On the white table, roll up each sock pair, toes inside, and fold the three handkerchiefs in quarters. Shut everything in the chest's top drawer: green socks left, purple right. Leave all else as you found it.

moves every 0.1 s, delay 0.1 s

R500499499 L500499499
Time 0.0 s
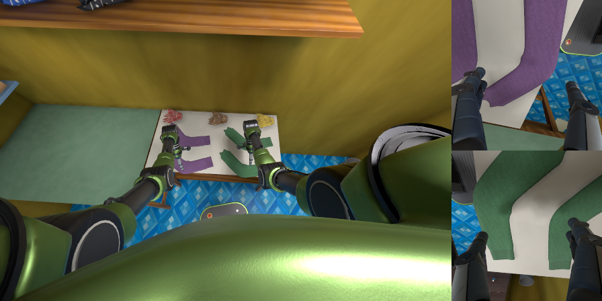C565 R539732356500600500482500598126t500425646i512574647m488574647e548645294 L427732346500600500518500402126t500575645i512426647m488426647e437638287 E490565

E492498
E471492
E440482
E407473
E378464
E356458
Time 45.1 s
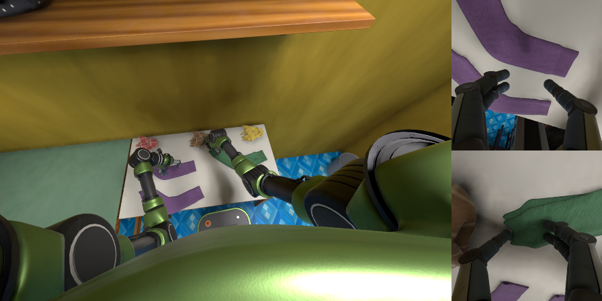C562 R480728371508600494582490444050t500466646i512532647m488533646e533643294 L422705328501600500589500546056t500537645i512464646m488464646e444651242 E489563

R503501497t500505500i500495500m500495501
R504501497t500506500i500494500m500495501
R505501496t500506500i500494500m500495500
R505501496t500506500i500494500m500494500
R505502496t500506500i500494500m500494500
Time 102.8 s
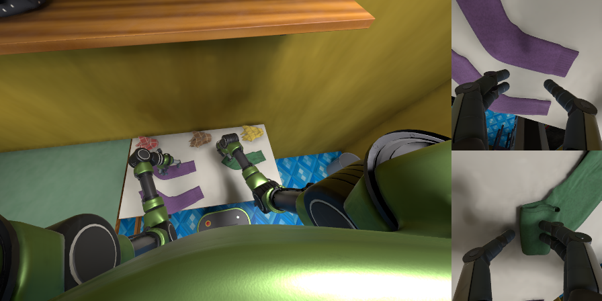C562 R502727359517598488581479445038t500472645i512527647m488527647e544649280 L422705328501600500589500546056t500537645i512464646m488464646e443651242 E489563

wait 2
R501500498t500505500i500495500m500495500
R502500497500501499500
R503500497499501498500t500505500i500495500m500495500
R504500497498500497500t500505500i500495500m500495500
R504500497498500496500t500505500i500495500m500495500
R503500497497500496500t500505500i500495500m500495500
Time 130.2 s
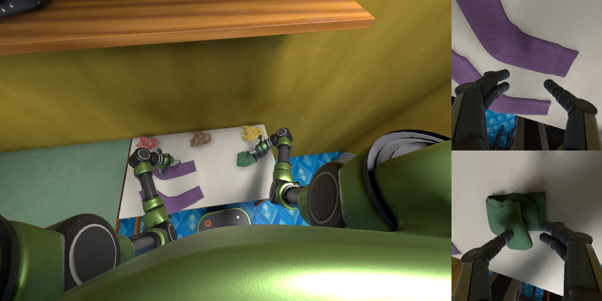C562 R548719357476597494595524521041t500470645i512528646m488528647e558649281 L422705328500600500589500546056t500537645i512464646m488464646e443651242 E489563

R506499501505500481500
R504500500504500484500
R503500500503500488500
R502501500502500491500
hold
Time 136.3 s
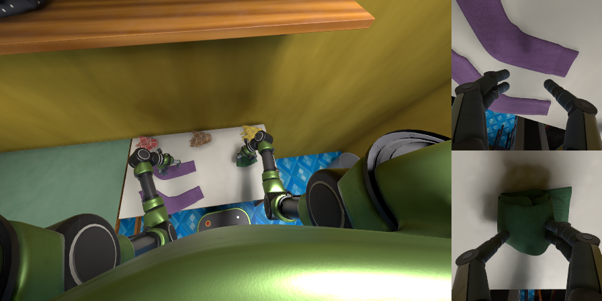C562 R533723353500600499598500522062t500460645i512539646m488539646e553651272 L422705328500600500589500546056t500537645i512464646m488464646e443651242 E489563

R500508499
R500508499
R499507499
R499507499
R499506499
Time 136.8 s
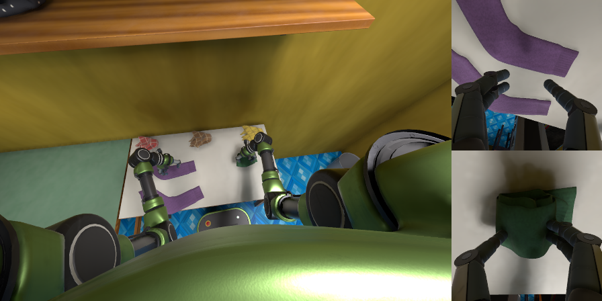C562 R533725353500600500598500522063t500460645i512540646m488539646e553651272 L422705328500600500589500546056t500537645i512464646m488464646e443651243 E489563

Ri500501501m500501500
hold
R500499499t500499500m500501501
hold
R501500499m500500501
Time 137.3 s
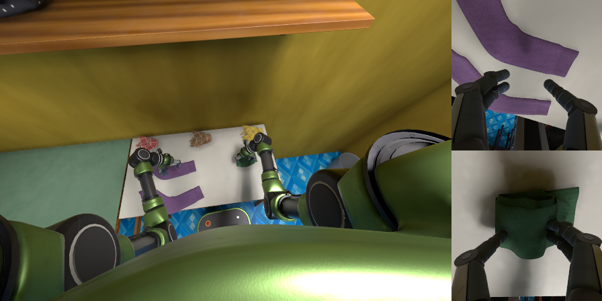C562 R533726353501600500598499522064t500459645i512540647m488540646e553651273 L422705329501600500589500546056t500537645i512464646m488464646e443651243 E489563

hold
hold
hold
R500500499t500506500i500494500m500494500
R500499499t500512500i500488500m500488500
Rt500512500i500488500m500488500
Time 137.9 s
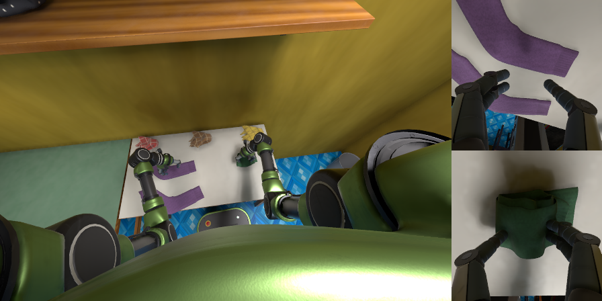C562 R533726353501600500598499522055t500464645i512537647m488536647e553651273 L422705329500600500589500546056t500537645i512464646m488464646e443651243 E489563

Rt500512500i500488500m500487500
Rt500507500m500492499
Rt500509498i500492498m500492498
Rt500518494i500484496m500485496
Rt500524490i500479494m500480494
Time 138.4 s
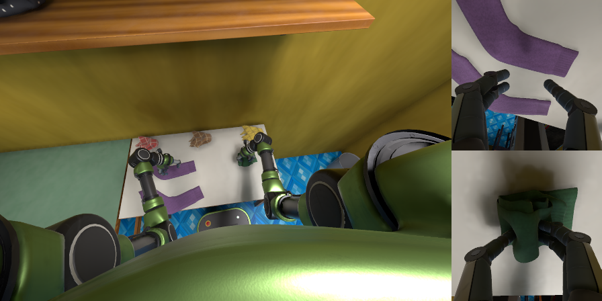C562 R533725353500600500598500522025t500480644i512523646m488521645e553651272 L422705329500600500589500546056t500537645i512464646m488464646e443651243 E489563

Rt500519492
Rt500510497i500489497m500489497
Rt500505500i500494499m500493499
Rt500502501i500497500m500496500
Rt500501501i500498500m500498500
Rt500500501i500499500m500498500
Rt500500501i500499500m500499500
Rt500500501i500500501
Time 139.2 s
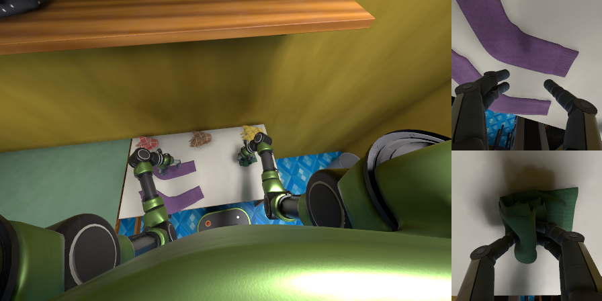C562 R533725353500600500598500522018t500482645i512518646m488517647e553651272 L422705329500600500589500546056t500537645i512464646m488464646e443651243 E489563

Rt500499500m500499500
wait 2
Rm500500501
Rt500500501
R500500499500500501500t500503500i500498500m500498500
R500498499500500503500t500510497i500493498m500492497
R500497499499500506500t500519492i500486495m500485494
R499495499498500510500t500522489i500482492m500482492
R499494499497500513500t500520490i500483493
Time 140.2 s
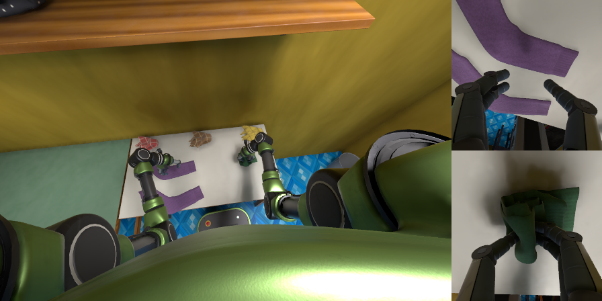C562 R533725353495600499597505522011t500487643i512515645m488515646e553651273 L422705328500600500589500546056t500537645i512464646m488464646e443651243 E489563

R500493499496500516500m500483493
R501494500496500518500
R502495500496500519500
R503496500496500519500
R503497500496500519500
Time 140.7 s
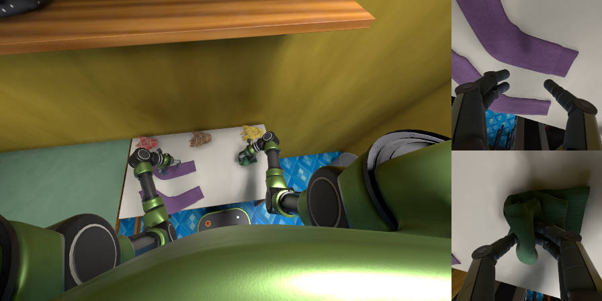C562 R532723353469595493593532520010t500487643i512514645m488514645e555650277 L422705328500600500589500546056t500537645i512464646m488464646e443651242 E489563

R504498500496500519500
R504499500496500519500
R505500500496500519500
R506501500496500519500
R507502500496500519500
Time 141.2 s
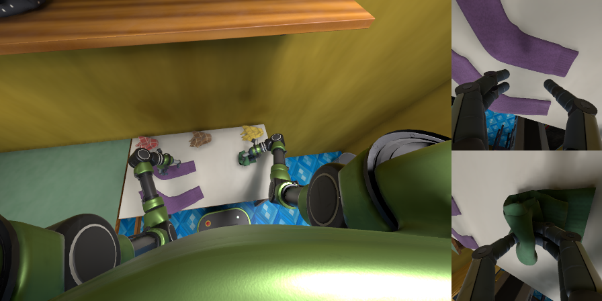C562 R533722353448584488582554518010t500487644i512513645m488513645e560648287 L422705328500600500589500546056t500537645i512464646m488464646e443651242 E489563

R508503501496500518500
R509503501496500517500
R508502501497500514500
R506501500498500511500
hold
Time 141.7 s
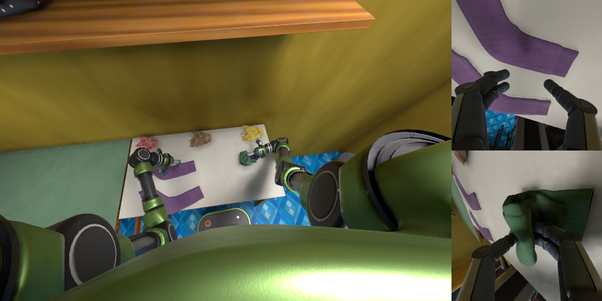C562 R536723353430570485568571515009t500486644i512513644m488513645e567640302 L422705328500600500589500546056t500537645i512464646m488464646e443651242 E489563

hold
hold
hold
hold
hold
hold
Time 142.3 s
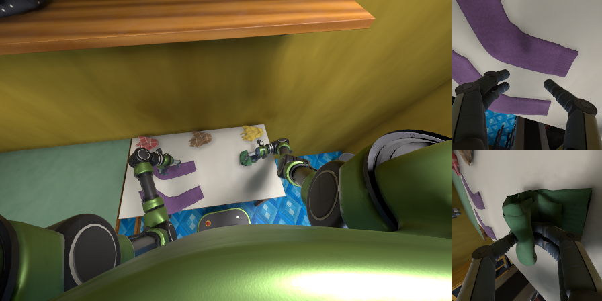C562 R536724353429568484567573515009t500486644i512513644m488513645e568639305 L422705328500600500589500546056t500537645i512464646m488464646e443651242 E489563

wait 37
R502498499501500496500t500517492i500489496m500488496
R505498500502501490500t500502498i500502500m500502500
R507496500503501485500t500484501i500517502m500517502
R508495500504500481500t500478502i500522502m500522502
R509495501505500480500t500477501i500521501m500521501
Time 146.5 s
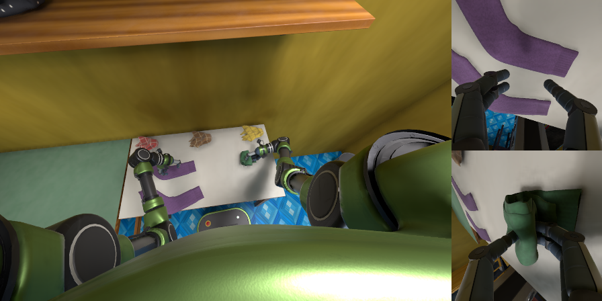C562 R538723354439578486576563516035t500474645i512526646m488526646e564644295 L422705328500600500589500546056t500537645i512464646m488464646e443651242 E489563

R510496501505500479500t500487500i500511500m500511500
R512496502505500479500t500497500i500504500m500504500
R513496502504500479500
R514497502505500479500i500499500
R514498502505500479500m500499500
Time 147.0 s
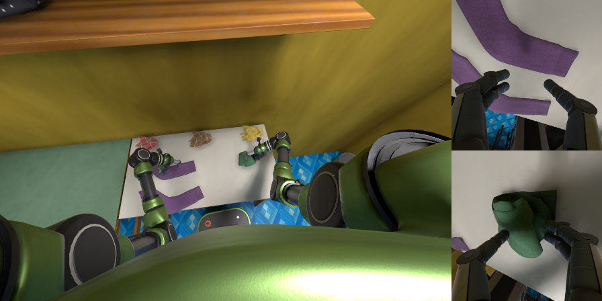C562 R544722355464593492591537520056t500463646i512536647m488536647e560648284 L422705328500600500589500546056t500537645i512464646m488464646e443651242 E489563

R515498503505500479500
R514498502505500478500
R514498503505500478500
R513499502504500479500
R513499503504500481500
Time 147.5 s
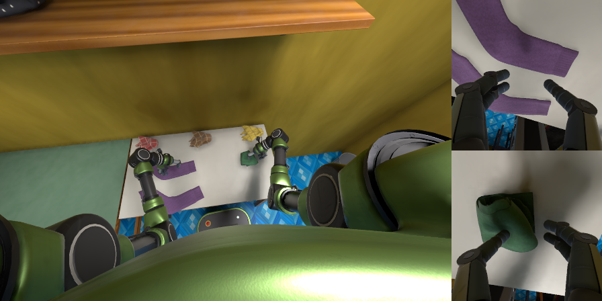C562 R550722357493600499597507522056t500463646i512536647m488536647e557650278 L422705328500600500589500546056t500537645i512464646m488464646e443651242 E489563

R512500502504500483500
R511501501504500485500t500501500
R508502501503500488500
R505502500
hold
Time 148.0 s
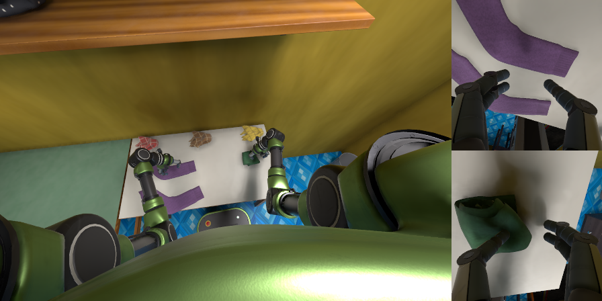C562 R555723358513599503597487521056t500463646i512536647m488536647e555650275 L422705329500600500589500546056t500537645i512464646m488464646e443651243 E489563

hold
hold
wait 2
R500495499t500502500
R500490499500500499500
R500483499
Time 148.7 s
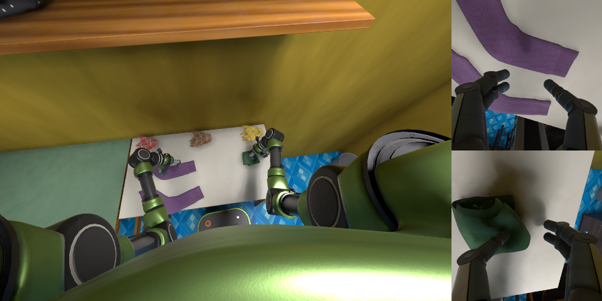C562 R555721358513599503597486521055t500464646i512536647m488536647e555650275 L422705328500600500589500546056t500537645i512464646m488464646e443651242 E489563

R499479499
R495476499500501499500
R490476498500501498500t500499500
R485480497
R480484495501500498500
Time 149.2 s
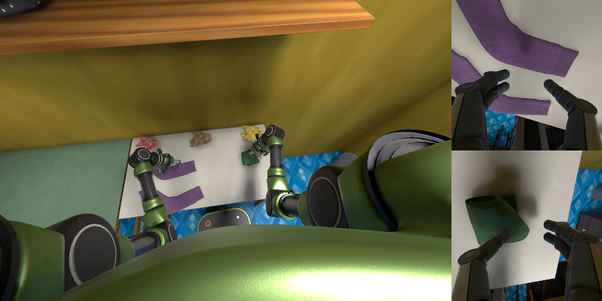C562 R552712357515599503597484521055t500464646i512536647m488536647e554651273 L422705328500600500589500546056t500537645i512464646m488464646e443651242 E489563

R477488494
R476491494501500498500
R478495494
R482497496
R489498497
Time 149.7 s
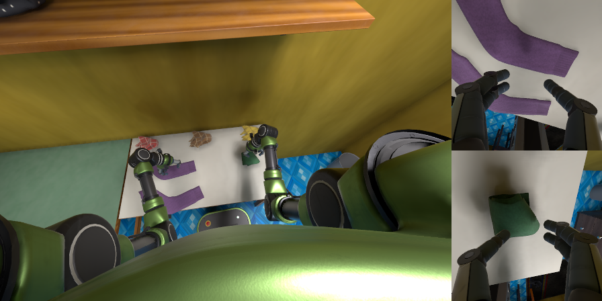C562 R544710356518598504596482521055t500464646i512536647m488536647e553651271 L422705328500600500589500546056t500537645i512464646m488464646e443651242 E489563

R495499498
hold
hold
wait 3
B500504499
B499515496
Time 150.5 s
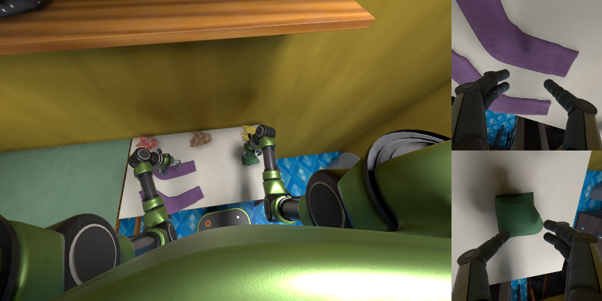C562 R542710355517598504596482521055t500464646i512536647m488536647e553651270 L422705328500600500589500546056t500537645i512464646m488464646e443651242 E489563

R499499499 B499530493
B499543490
B499553488
B498559486
B498559486
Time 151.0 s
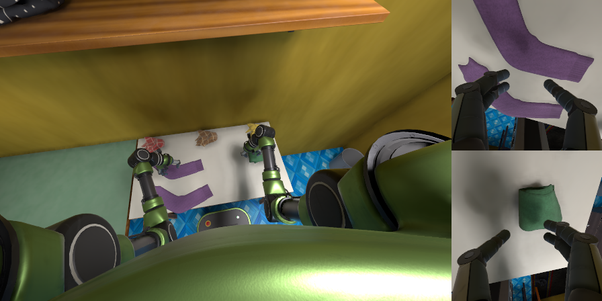C562 R542710355518598504596482521055t500464646i512536647m488536647e553651270 L422705328501600500589500546056t500537645i512464646m488464646e443651243 E489563

B498555487
B499546489
B499535491
B499520495
hold
